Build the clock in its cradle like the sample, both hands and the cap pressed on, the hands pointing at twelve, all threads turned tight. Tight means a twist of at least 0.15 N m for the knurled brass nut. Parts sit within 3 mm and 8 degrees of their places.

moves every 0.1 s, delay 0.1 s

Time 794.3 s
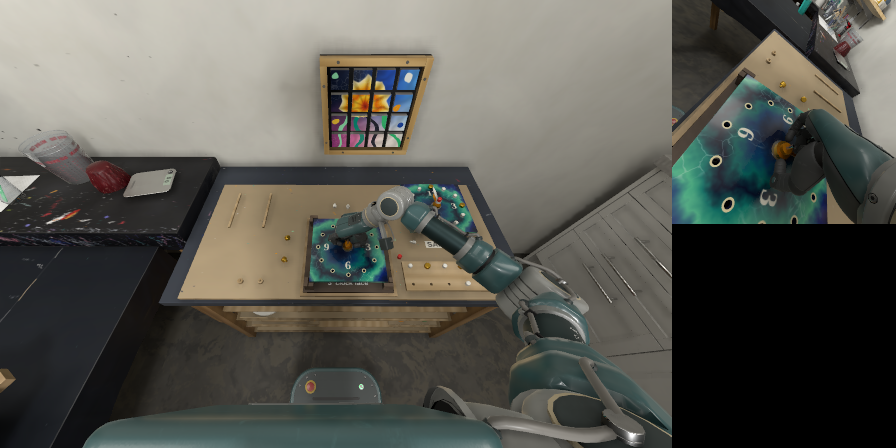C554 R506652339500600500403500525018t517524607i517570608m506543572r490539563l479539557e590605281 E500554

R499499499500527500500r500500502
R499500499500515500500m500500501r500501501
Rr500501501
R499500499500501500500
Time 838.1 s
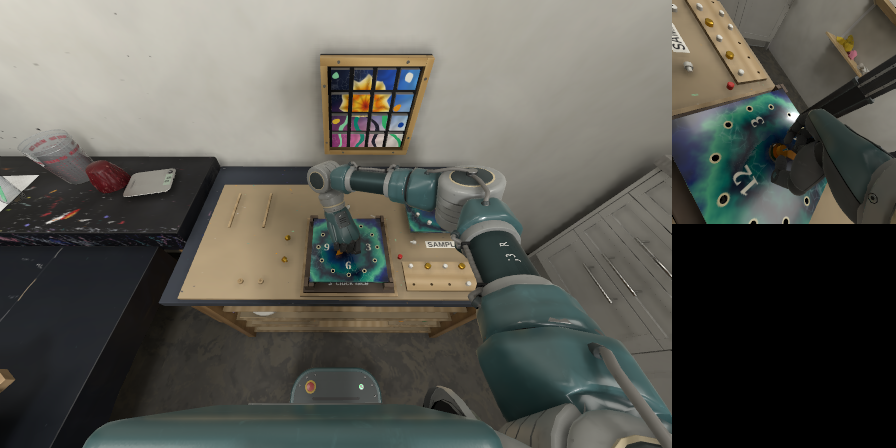C554 R506648338500600500547499412010t518529607i517565608m507543572r490540563l479539558e554574317 E500554

R499501499r500500502l500500501
R499501499r500500502l500500501
R499501499r500500502
R500501499
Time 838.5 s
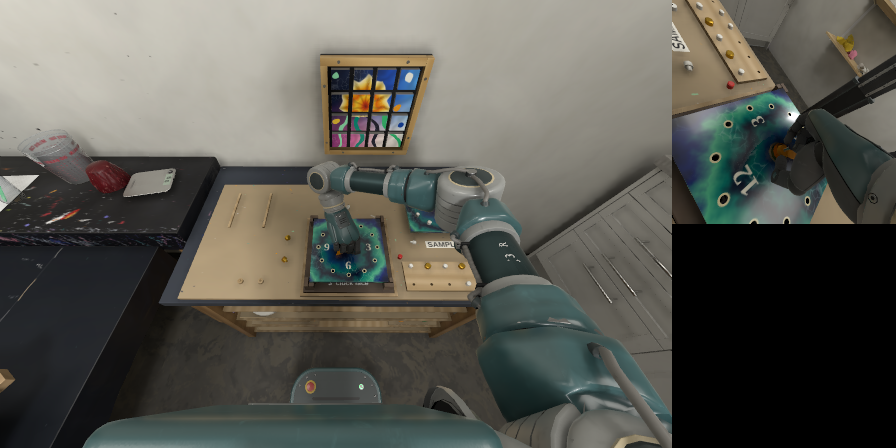C554 R506649338500600500547499412011t518529607i517565608m507544574r490540565l478539559e554575317 E500554

hold
hold
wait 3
Rt500505500i501495500
R498500499
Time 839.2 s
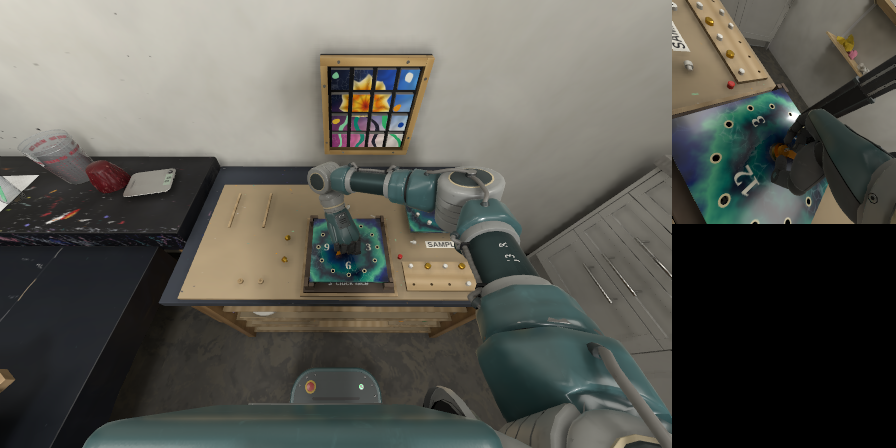C554 R506649338500600500547499412010t518529607i517565608m507544574r490540566l478539559e554575317 E500554

Ri501495500
Rt500498500i501495500
Rt500499499i500498499
Rt500503497i500496497m500500497r500500498l501500498
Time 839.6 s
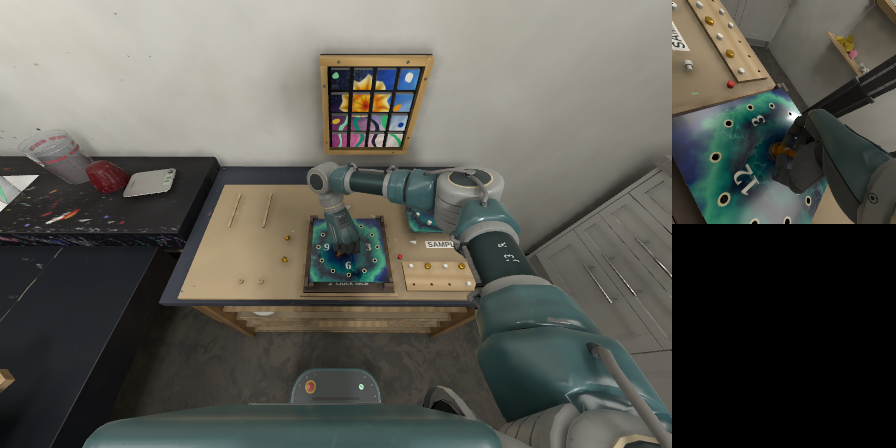C554 R506649338500600500547499412006t518531607i519559609m507544574r490540566l478539559e554575317 E500554

Rt500507496i500495496r500500497
Ri501495497m500500497r500500497l501500497
R499499499t500506498i501493497m500500497r500500497
Rm500500497r500500497l501500497
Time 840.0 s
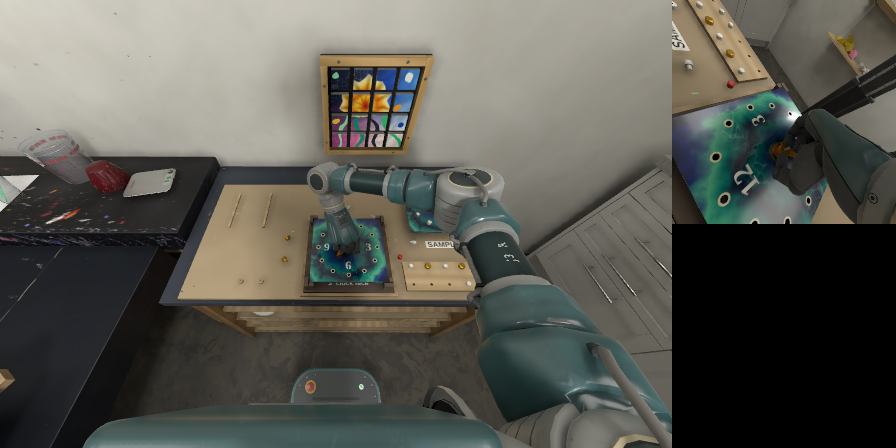C554 R506649338500600500547499412004t518533606i518560607m507544571r490540563l479539557e554575317 E500554

Rm500500497r500500497
Rm500500497r500500497l500500498
Rm500500497r500501497l500500498
hold
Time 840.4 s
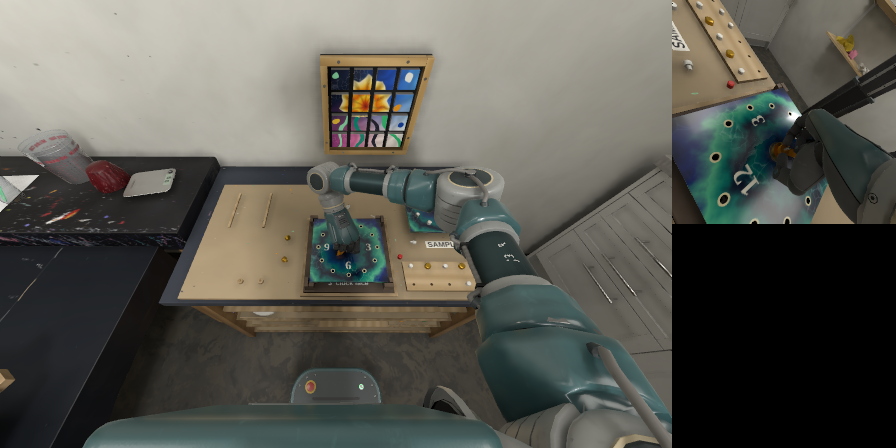C554 R506649338500600500547499412004t518533606i518559608m507544566r490540559l479539553e554575317 E500554

Rm500500497r500501498l500501498
hold
hold
Rm500501499r499501499l500501499
hold
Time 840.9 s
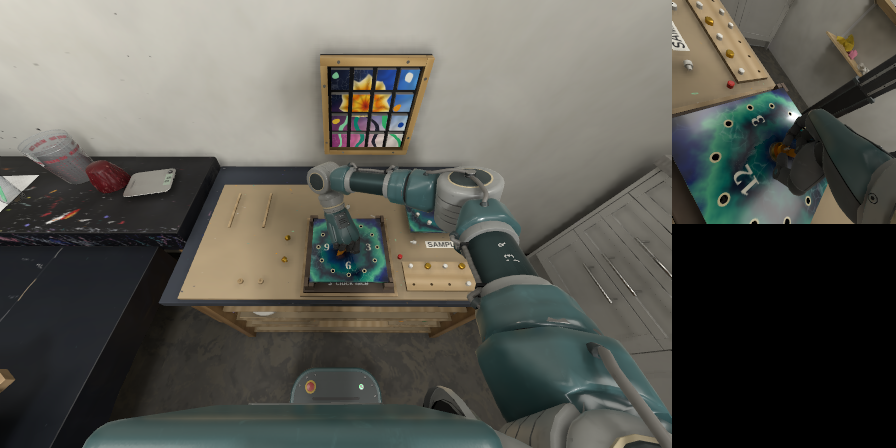C554 R506649338500600500547499412004t518533606i518559608m507545563r490541556l478541551e554575317 E500554

hold
R499499499r500502499l500501500
R499497499
R499496499
R499495499
R499494499
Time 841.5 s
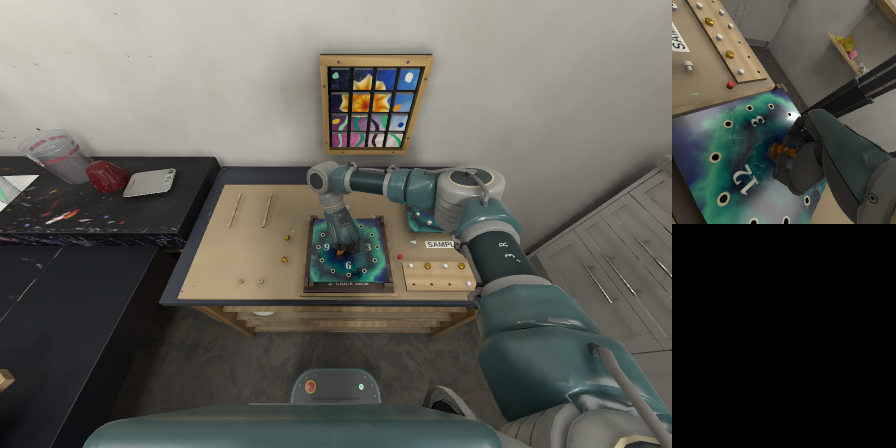C554 R506648338500600500547499412004t518533606i518559608m507545562r490543556l478542551e554574317 E500554

R499493499
R499494499
R499494499
R499494499
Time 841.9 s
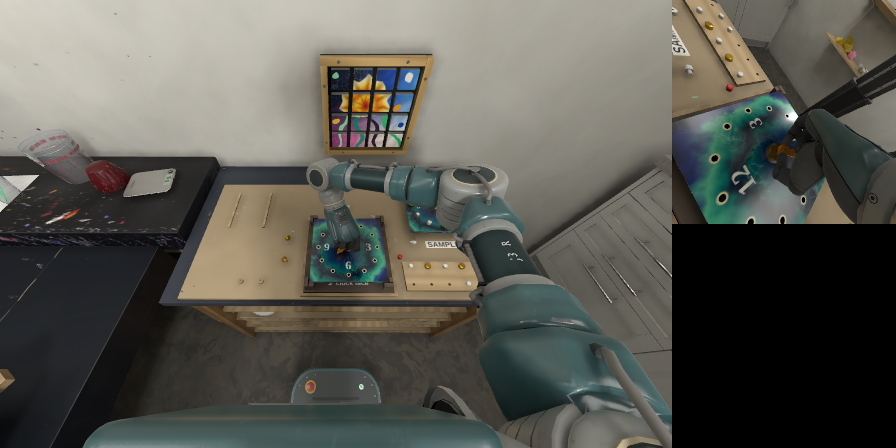C554 R506646338500600500547500412004t518533606i518559608m507545562r490543556l478542551e554573317 E500554

R499493499
R499493499
R499493499
R499494499
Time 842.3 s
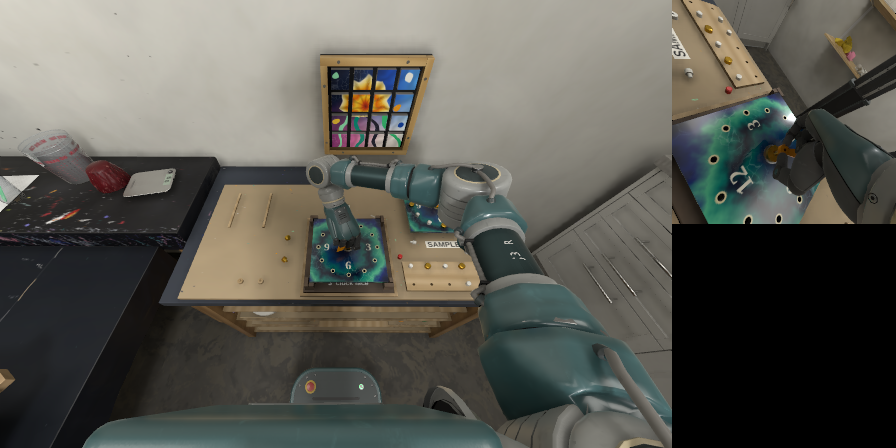C554 R506643338500600500547499412004t518533606i518559608m507545562r490543556l478542551e555572317 E500554

R499495499
R500496499
R500497498
R499498498
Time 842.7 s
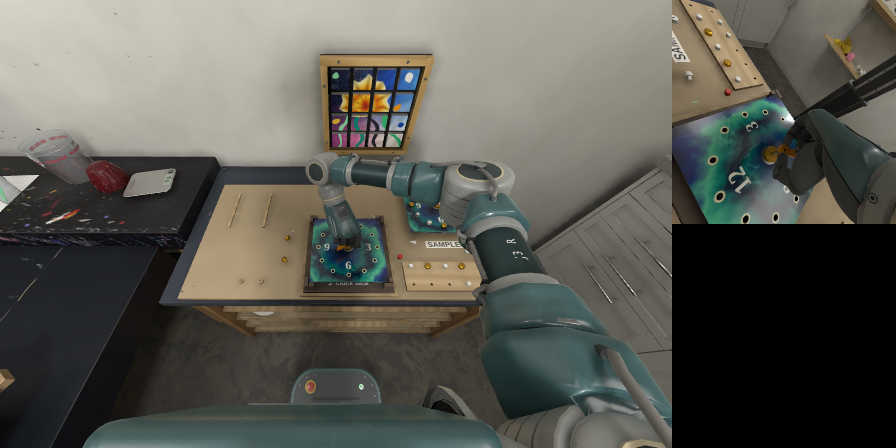C554 R506641338500600500547499412004t518533606i518559608m507545562r490543556l478542551e556571317 E500554

hold
hold
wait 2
R499498499
R499495499e499496501
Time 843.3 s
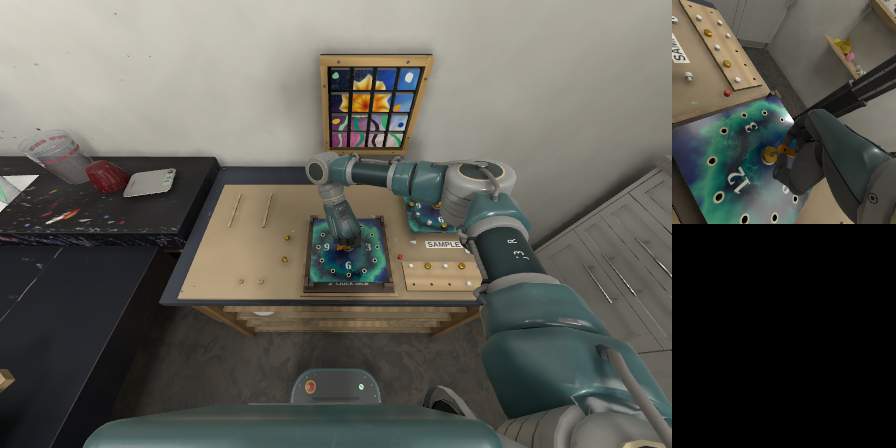C554 R506641338500600500547499412004t518533606i518559608m507545562r490543556l478542551e555571317 E500554

R499492499e499491502
R500491499e500488502
R499490499e501488501
R498491498500501500500e499489502
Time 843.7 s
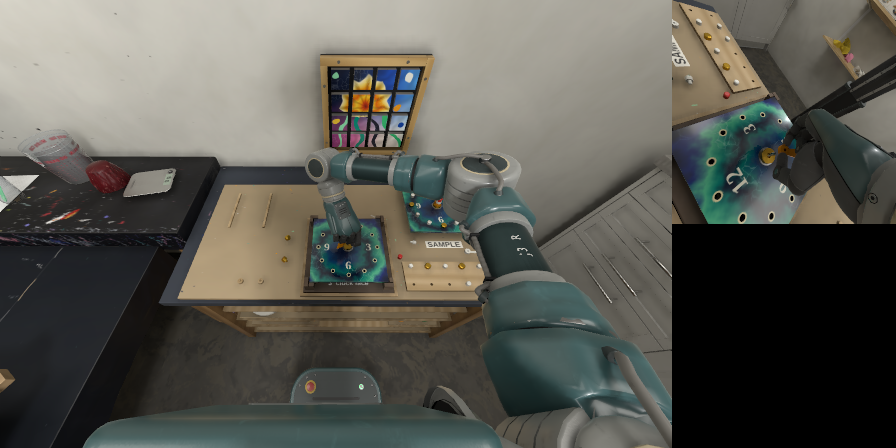C554 R506638338500600500547500412004t518533606i518559608m507545562r490543556l478542551e556567318 E500554

R492496496500507500500
R484503492500514500500
R474509488500522500500
R466513483500528500500
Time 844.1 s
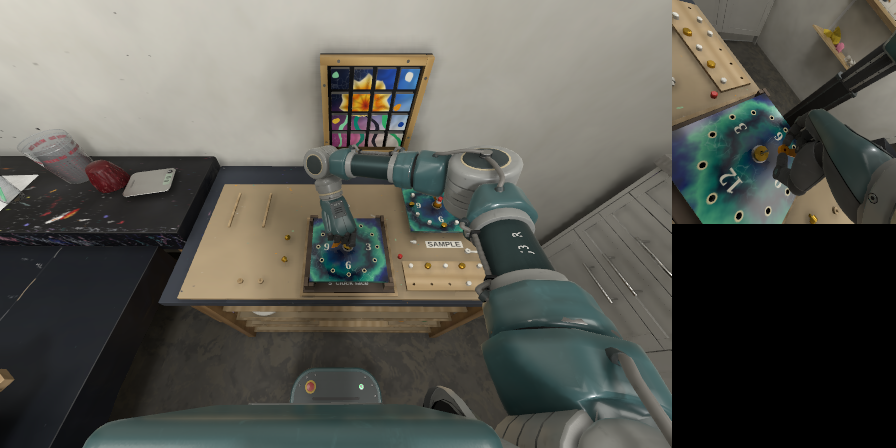C554 R500638336500600500531500405004t518533606i518559608m507545562r490543556l478542551e554567318 E500554

R457516480500536500500e493518498
R452518477500541500500e498522495
R449519476500544500500
R449520475500545501500
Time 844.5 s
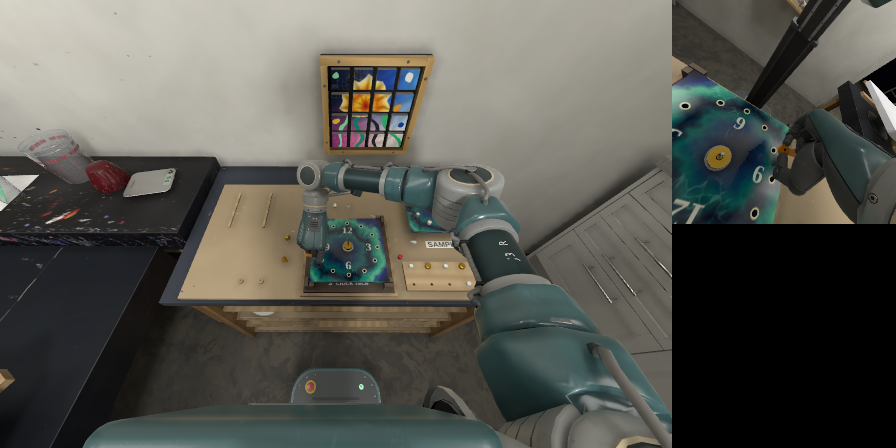C554 R482645327501600500477500403004t518533606i518559608m507545562r490543556l478542551e553576317 E500554

R450519476500544501500
R452518477500542501500e502515495
R458515480500536501500e499509497
R466512483501529501500
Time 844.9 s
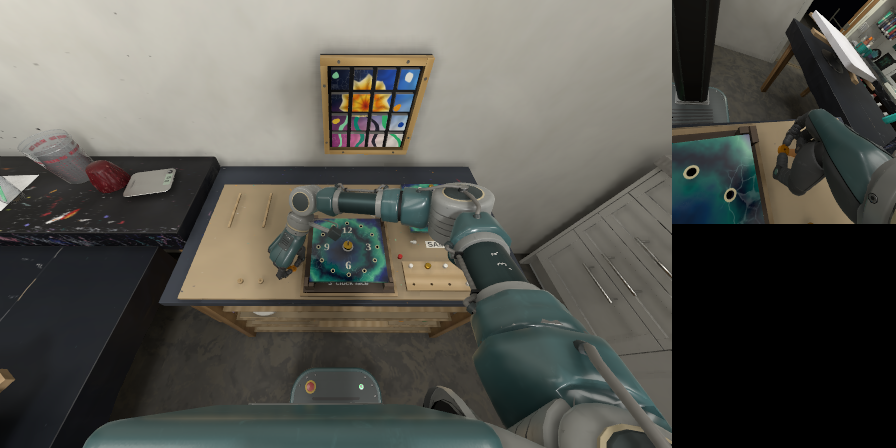C554 R463653318501600499427500432004t518533606i518559608m507545562r490543556l478542551e553583315 E500554

R476508488501521501500
R484506491501514501500
R491503495500508501500
hold
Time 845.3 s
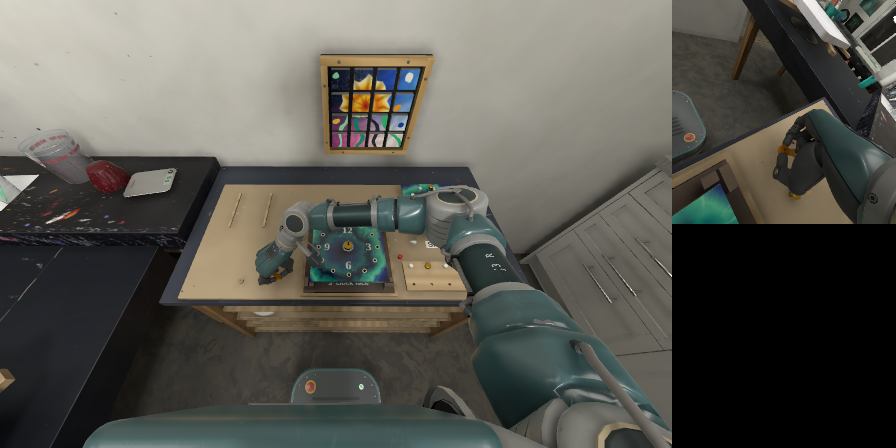C554 R456656315500600500414500449004t518533606i518559608m507545562r490543556l478542551e552584315 E500554

hold
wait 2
R500501499
R500504499
R499506499
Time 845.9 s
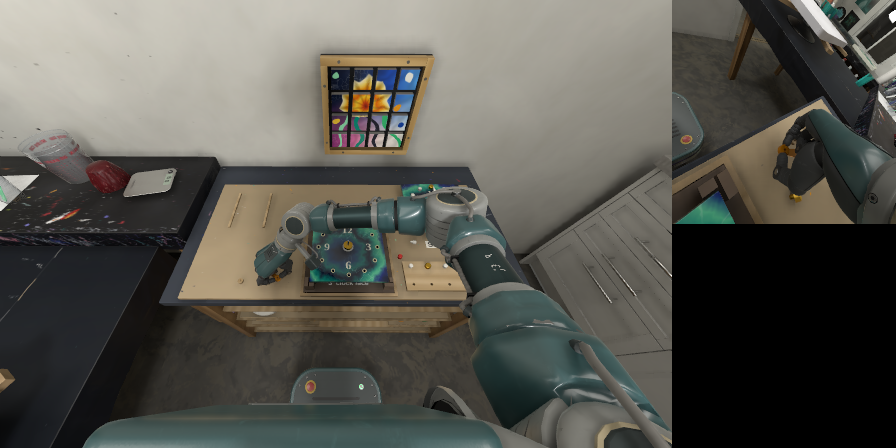C554 R455656315500600500413499450004t518533606i518559608m507545562r490543556l478542551e552584314 E500554

R499506499
R499506499
R499506500
R499506500
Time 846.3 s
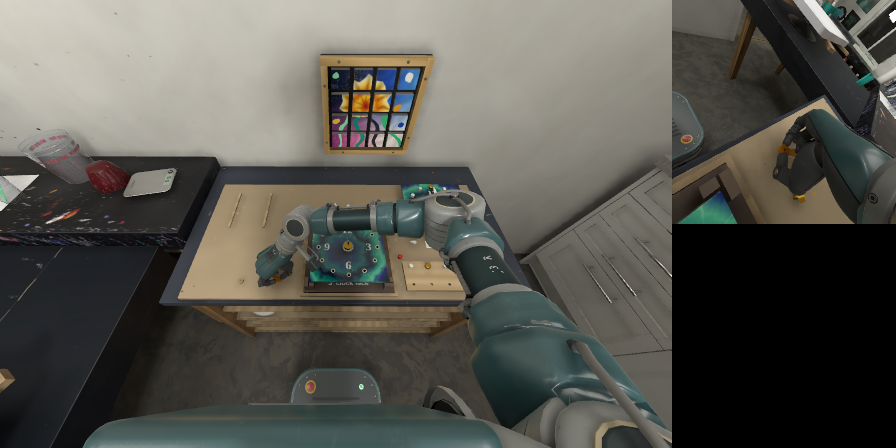C554 R455659315500600500413499450004t518533606i518559608m507545562r490543556l478542551e551586314 E500554

R499505499
R499505499
R499504499
R500504499
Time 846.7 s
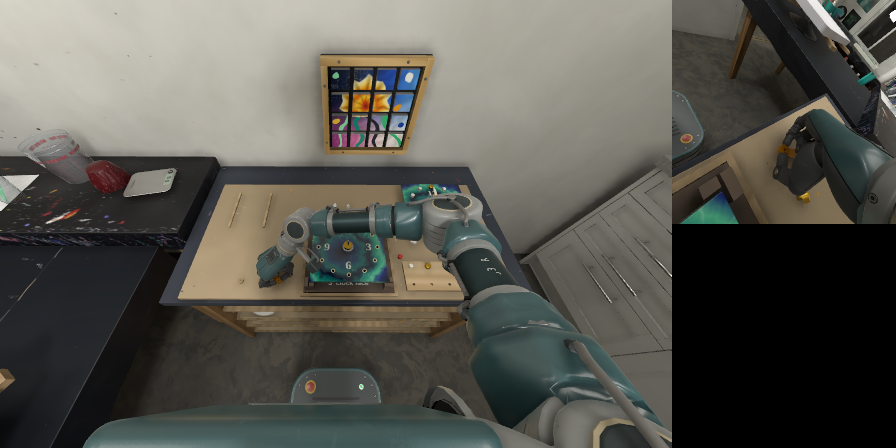C554 R455661315500600500413499450004t518533606i518559608m507545562r490543556l478542551e551587313 E500554

R500504499
R500504499
R499503499
R499503499
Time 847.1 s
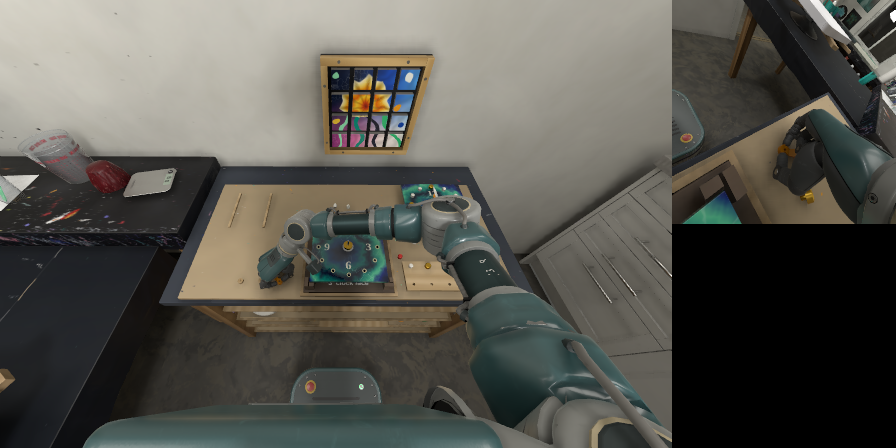C554 R455662315500600500413499450004t518533606i518559608m507545562r490543556l478542551e551588313 E500554

R499503500
R499503499
R499502499
R499500499
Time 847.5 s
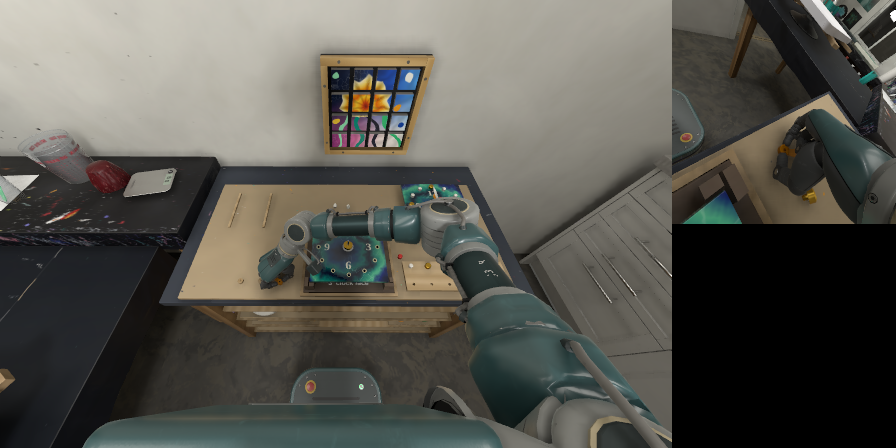C554 R455663315500600500413499450004t518533606i518559608m507545562r490543556l478542551e551589313 E500554

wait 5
R500499499t500505498i501494497
Rt500502499i500498499
R499499499t500499500i500501500
hold
